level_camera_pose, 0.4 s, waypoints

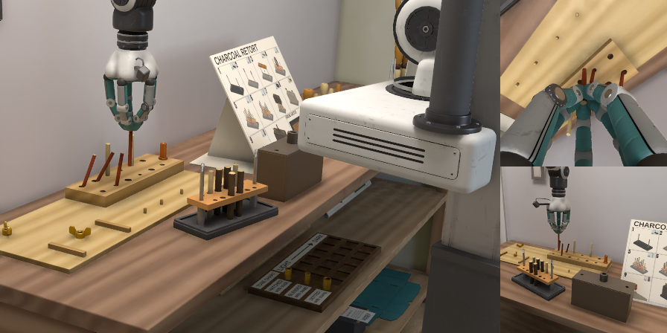R -213 409 1606, 0 100 1, -82 -1 57, 3, tips 0 -9 147, 8 -3 147, 5 8 148, -6 8 147, -9 -3 147. Base. Camera 580, 2 29 96, 100 -6 0
R447602651500600501418499557003t500500500i500500500m500500500r500500500l500500500 B500500500

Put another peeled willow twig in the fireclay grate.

R434605645500600500424500565000t500508495i493502496m493489493r505491494l509504494
